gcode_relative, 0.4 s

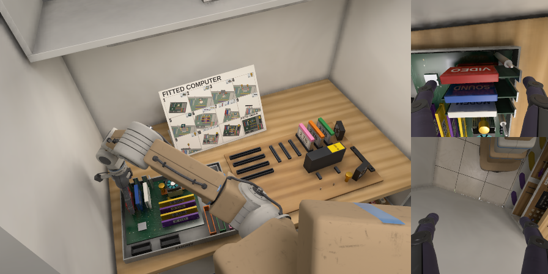R 404 -243 380, 0 0 -100, 0 100 0, 126, tips 0 -74 146, 0 74 147. L -182 705 79, 0 0 -100, 32 95 0, 126, tips 0 78 145, 0 -77 145. Base. Camera -198 0 1006, 31 61 -73, 84 -53 -9

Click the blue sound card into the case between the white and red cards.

T2 G91 G1 X-10.8 Y4.2 Z-0.9
